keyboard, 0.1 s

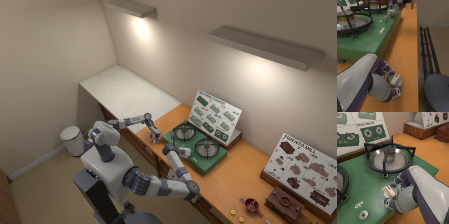R -4 1381 1101, 15 83 54, 97 -1 -25, 15, tips 16 25 124, 16 65 125, 7 45 63, -10 43 56, -22 41 51. L -278 1449 1288, -19 81 -56, -94 0 33, 16, tips 16 -25 124, 15 -67 125, 7 -45 65, -10 -42 57, -22 -41 52. Base. Camera 2323, -7 66 75, 99 11 0

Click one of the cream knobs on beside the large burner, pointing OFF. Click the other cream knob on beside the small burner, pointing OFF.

R> x15 thumb 1 2 -1 index 1 -1 -1 L> x15
